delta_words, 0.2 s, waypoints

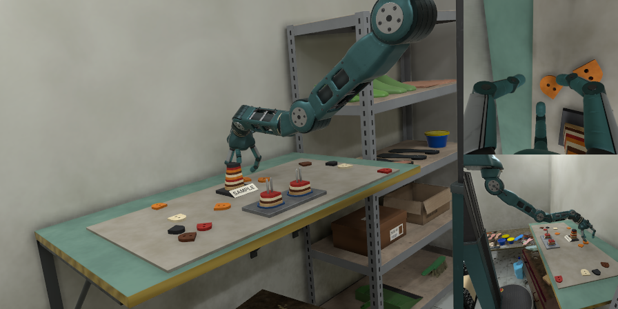R -3 352 1530, -7 93 37, 17 37 -91, 60, tips 0 -39 152, 33 19 153, -33 19 152. Base. Camera 409, -2 20 98, 99 11 0

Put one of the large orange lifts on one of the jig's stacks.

R right 0 open 1i500500500m500501500 B500500500
